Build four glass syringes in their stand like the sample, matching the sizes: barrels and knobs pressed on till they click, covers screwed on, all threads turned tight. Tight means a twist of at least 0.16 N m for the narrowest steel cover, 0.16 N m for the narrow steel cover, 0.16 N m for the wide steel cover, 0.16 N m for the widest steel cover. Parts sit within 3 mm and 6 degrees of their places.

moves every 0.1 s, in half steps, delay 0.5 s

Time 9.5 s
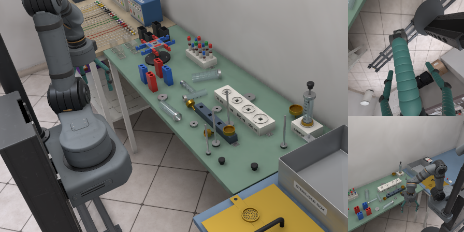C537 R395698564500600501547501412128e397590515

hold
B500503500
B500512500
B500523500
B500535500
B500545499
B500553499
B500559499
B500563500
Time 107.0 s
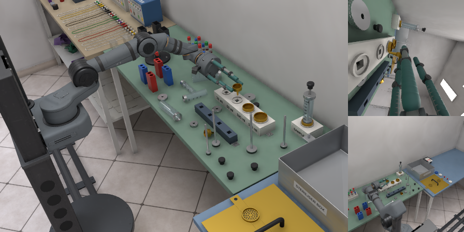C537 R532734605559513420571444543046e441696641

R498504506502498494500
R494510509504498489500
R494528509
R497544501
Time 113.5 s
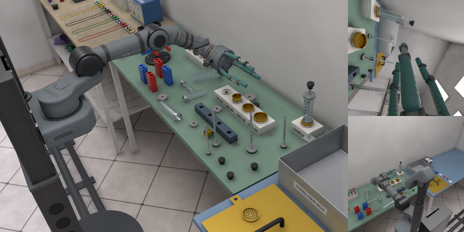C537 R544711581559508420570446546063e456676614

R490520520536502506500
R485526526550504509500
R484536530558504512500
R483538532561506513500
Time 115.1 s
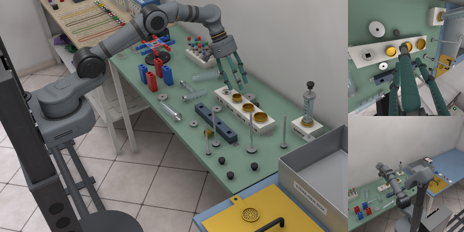C537 R534732599527592472587465466063e461651599

hold
hold
hold
R502508494
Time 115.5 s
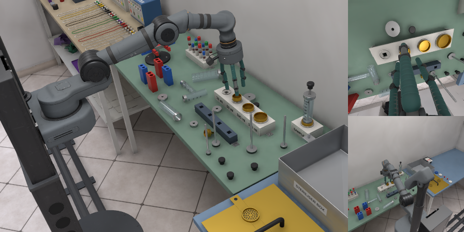C537 R532739604508600498586492449063e470660588

R505514493
R507524494
R504528500
R502522501
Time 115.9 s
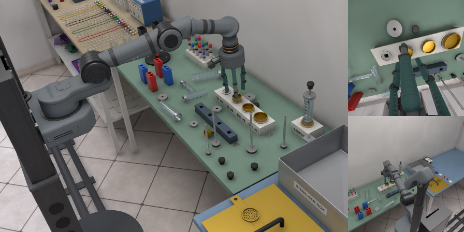C537 R532742605506600503585497447063e472663586

hold
hold
hold
R501500498500500500472
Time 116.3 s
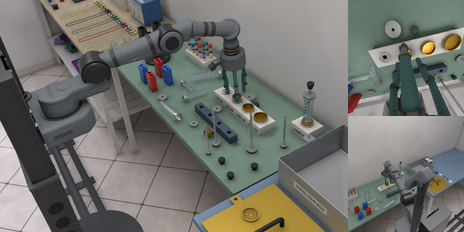C537 R533745604505600503585497447063e472666585

hold
hold
hold
hold
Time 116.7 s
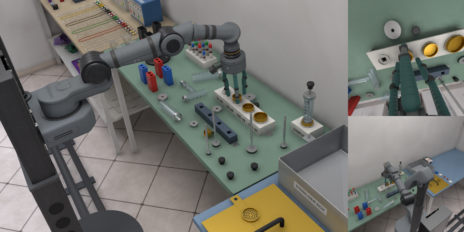C537 R533748604506600503585497447063e473667585

hold
hold
hold
R500500500500500500494
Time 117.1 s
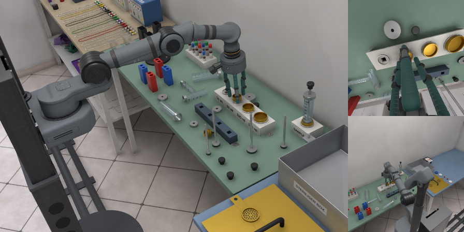C537 R533748604506600503585497447046e473667585

hold
hold
hold
hold
R498496499
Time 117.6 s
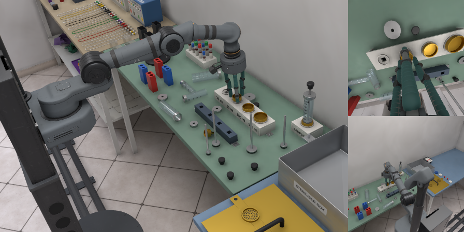C537 R533748604506600503585497447039e473667585

R496494499
R497502501
R499510502500506500500
R499512502502532501500
R499512502504562501500e499522508
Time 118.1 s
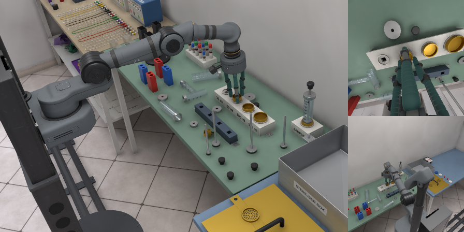C537 R533748604505600503585497447039e473667585

R499512502505578504500
R499512502505580504500
R499512502506582502500
R499512502504582501500
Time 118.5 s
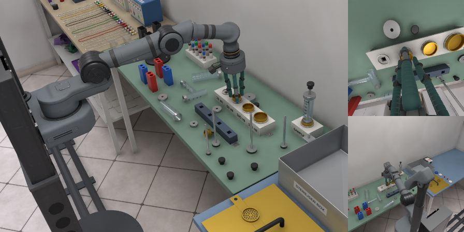C537 R533748603506600502582497443039e472666585

R499512504503582503500
R500512504505580504500
R499508502505580504500
R500502500504580501500e497522503
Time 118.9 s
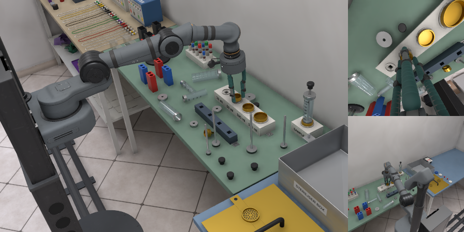C537 R533748603506600503540500408039e472670586

R497498501504584501500
R498498499504578501500
R497502501502538501500
R497504501500498500500
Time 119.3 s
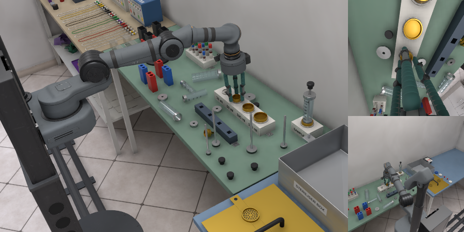C537 R533749604505600503481504402039e472673587

R497508501498488499500
R498510499
Re501488496
hold
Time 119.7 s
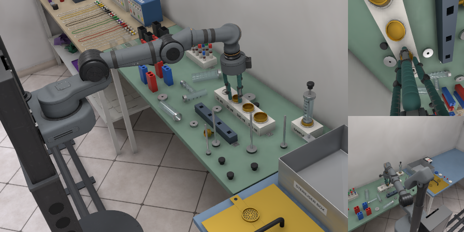C537 R533749604505600503435506425039e472676587

hold
R498508499501498503517
hold
hold
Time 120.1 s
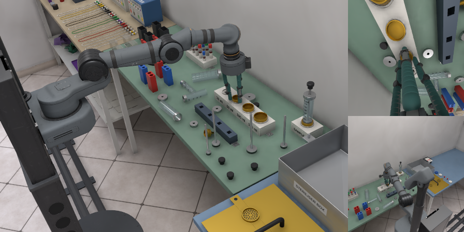C537 R533750604506600502438506422039e471676587

hold
hold
hold
hold
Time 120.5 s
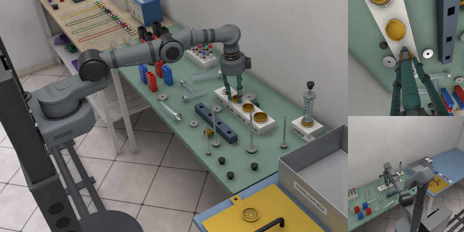C537 R532750604505600503438505421043e472676587

hold
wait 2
R499500502
hold
hold
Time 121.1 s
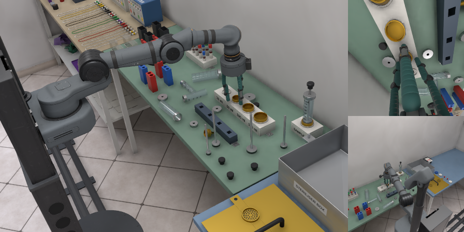C537 R533751604505600503439505421056e472676587

hold
R496472499
R493448495501498498500e489452506
R480452486501494496500e473436509
R465470475501490498500e459436506
R460478471503488499500e452438496
R454482465503488497500e448438490
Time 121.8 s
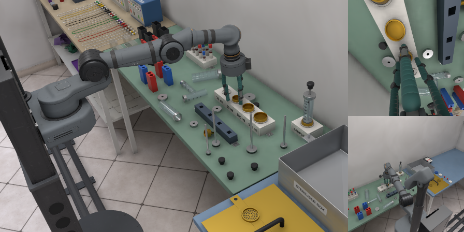C537 R532751604505600503439505421056e472676587

R441484449504484495500e436438482
R426488437504480495500e429442472
R423494429504478495500
R426500426502478494500
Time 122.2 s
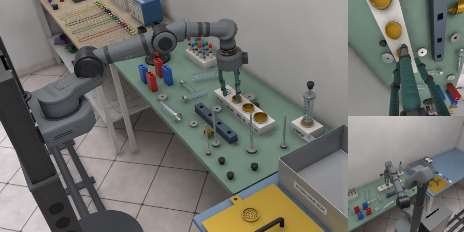C537 R528741600507600505444508418056e463661588

R429506423502480494500
R431510424504480495500
R434512421504480495500
R443516426502480494500
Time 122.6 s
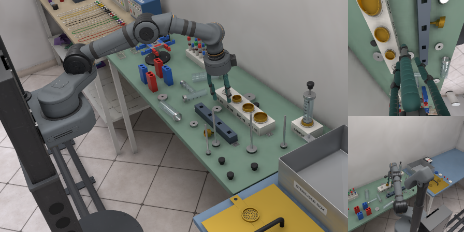C537 R515738589510599510456513411056e448648582

R457522434502482494500
R472530450501486496500
R489540472501490498500e498530478
R501538492e506532491
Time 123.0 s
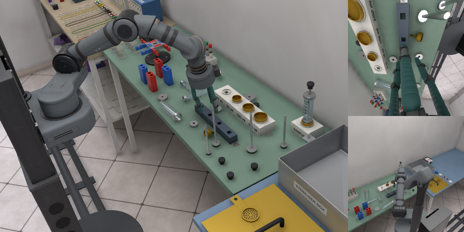C537 R502739574514598514469518406056e438643574

R504522501e509514499
Re501504503
hold
R498498499500500500500
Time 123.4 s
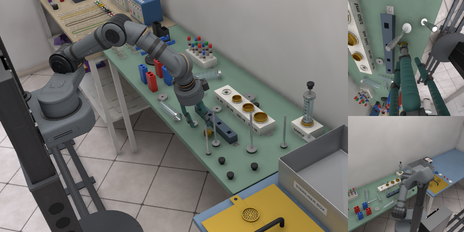C537 R492745559517597518484521404056e433644563

hold
hold
R506516502
R509530504
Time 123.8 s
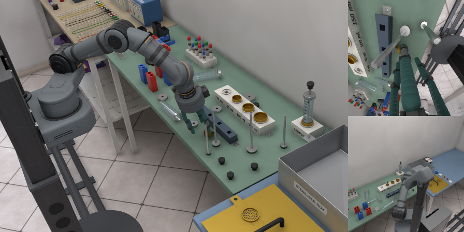C537 R493749559516597518485521403056e434646563

R510544506
R510550508
R506532507
R501510503
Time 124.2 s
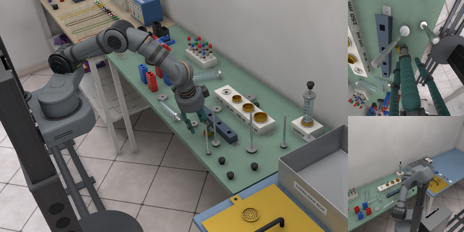C537 R493749559516597518485521403056e434646563

hold
hold
R500500500500500500474
hold
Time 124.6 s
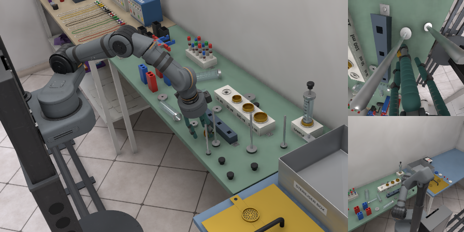C537 R495757560516597519485521403056e437652563

hold
hold
hold
hold
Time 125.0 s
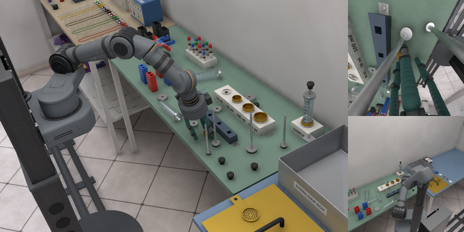C537 R495759561516597518485521403056e437653563

hold
hold
hold
hold
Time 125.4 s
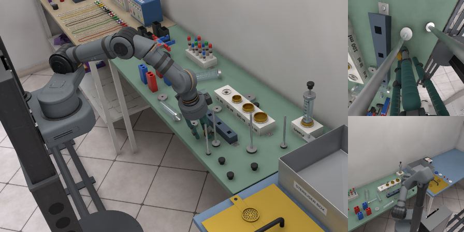C537 R495759561516597518485521403041e437653563

R497472503504508501500
R492446510509516504500
R485442533519530512500
R482454557528544517500
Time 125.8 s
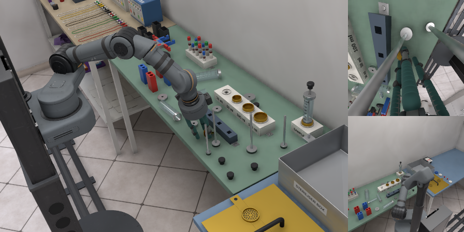C537 R495759561516597518485521403040e437653563

R494462575532550523500
R509464581533552526500
R523468580532552528500
R532470577533552530500
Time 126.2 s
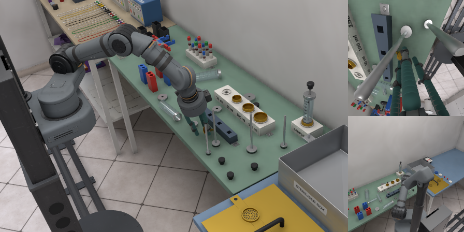C537 R494753561516597520479524405040e436649563

R538472577533550532500
R542474574529548535500
R545476571529546537500
R550478569530546540500e549538500
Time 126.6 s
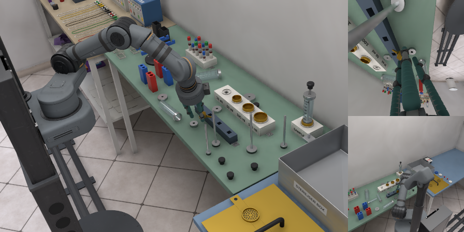C537 R492744576511593536443535426040e437645565

R555482567529546541500
R556486565526544544500
R559488564525540546500
R561492558524538544500
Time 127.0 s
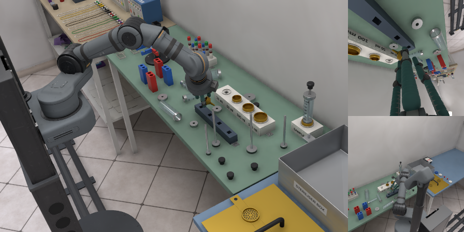C537 R499738593504585553413529461040e446647567

R558498549521534540500
R549506540518528537500
R535520526513520527500
R520532514509514516500
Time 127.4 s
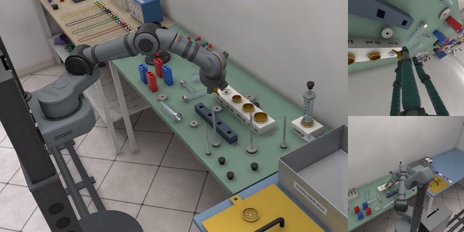C537 R510734608498574568400501496040e458656568

R509524506
hold
hold
hold
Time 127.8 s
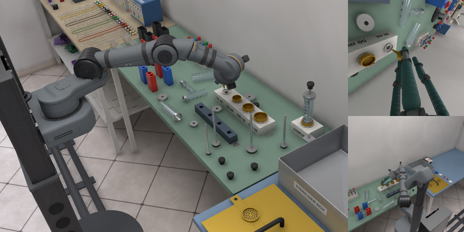C537 R521733620492562578407467517040e471668566

R501502498
hold
R501502498
R503502499
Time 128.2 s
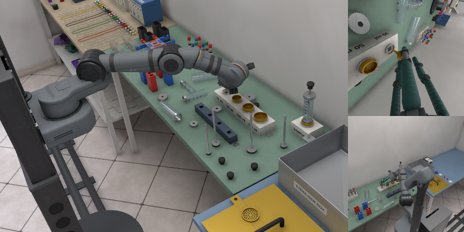C537 R524738622493558581411460521040e473675565

hold
hold
hold
R498502495503500497500
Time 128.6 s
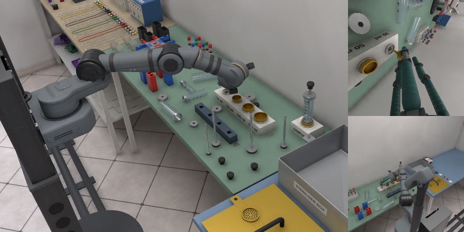C537 R524738622493558581411460521040e473675565

R499510491506500496500
R498526493505500498500
R499538497
R500536500
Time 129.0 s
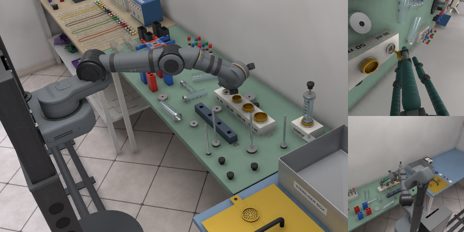C537 R524738621493558581411460521040e474675565

R502522501
R501508498
hold
hold
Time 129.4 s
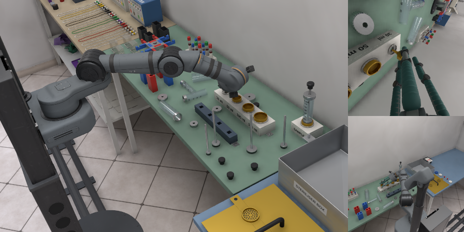C537 R524742620494556583410461519040e474679563

hold
hold
hold
R499500502
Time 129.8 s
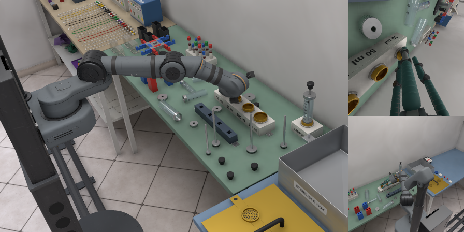C537 R524746620494556583410461519040e474682563

hold
R499500502
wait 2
R500500500500500500516
hold
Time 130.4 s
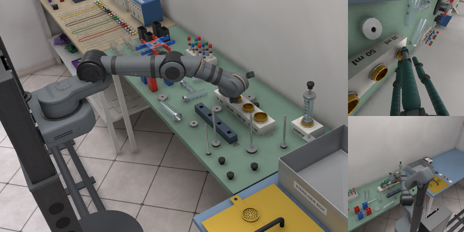C537 R524746620494556583410461520040e474682563

hold
hold
hold
hold
hold
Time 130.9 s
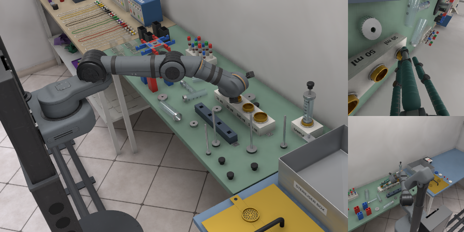C537 R524746621494556583410461520041e474682563

hold
R500492489488496493500
R500484478476490484500
R499480487462482477500e479438543
R496484499450476474500e474434567
R497484507442470473500e477432581
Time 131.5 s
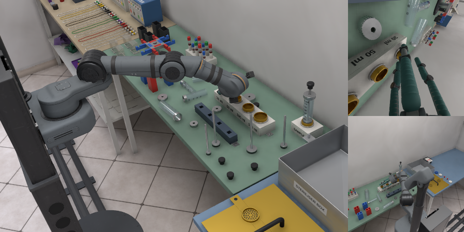C537 R524746621494556583410461520056e474682563

R499484508439468474500e477440586
R499482508442466479500e481456583
R499482508442466484500e490474580
R502488507447468488500e496492569
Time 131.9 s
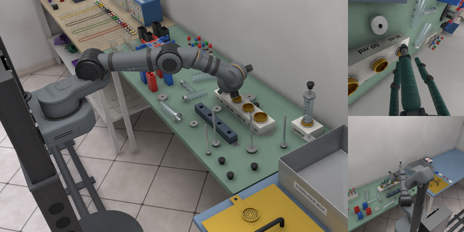C537 R524743618496572569404478517056e470669571

R502496507454472491500e498510559
R501512503465478495500
R499524502477486498500
R501522498489494500500
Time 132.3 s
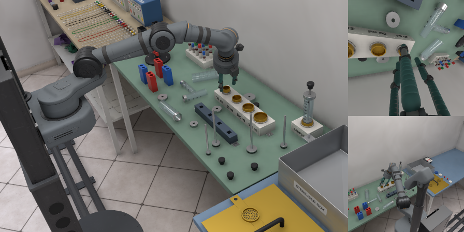C537 R523740619499593537400498501056e466661584

hold
hold
hold
R500508504
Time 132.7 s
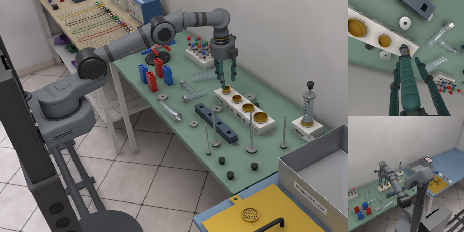C537 R523739621503600505402504480056e466662597

R502518507
R502528505
R503530503
R500520500
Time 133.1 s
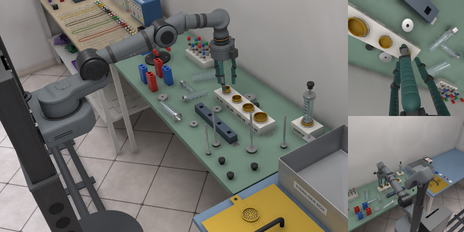C537 R523742620503600500403503478056e467665598

R500506500
hold
hold
R500500500500500500472
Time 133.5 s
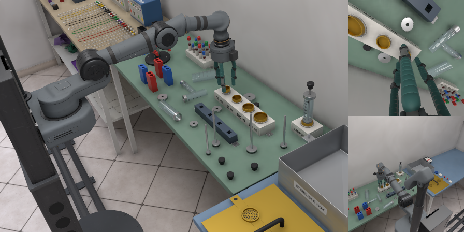C537 R523746621503600500403503478056e467669598

hold
hold
hold
hold
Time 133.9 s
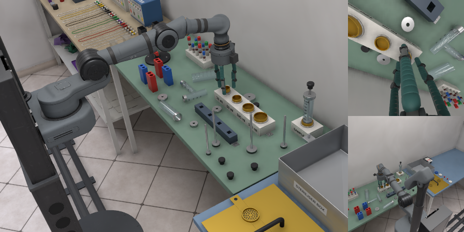C537 R523748621503600500403503478056e467669598

hold
hold
hold
R500500500500500500494
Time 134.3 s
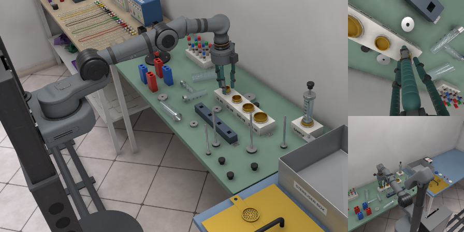C537 R523748621503600500403503478041e467669598

hold
hold
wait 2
R500496500
R499492502
